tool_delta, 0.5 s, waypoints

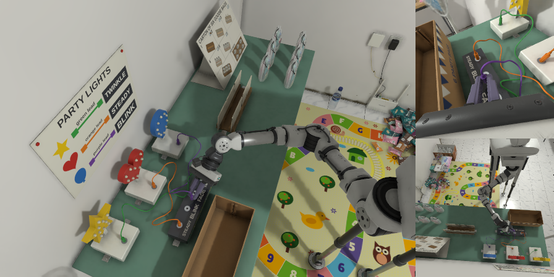R -52 1016 487, -46 64 -62, -80 -1 60, 12. Base. Camera 1105, 0 80 59, 100 0 0

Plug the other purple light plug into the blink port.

R505499534500500500488 B500500500
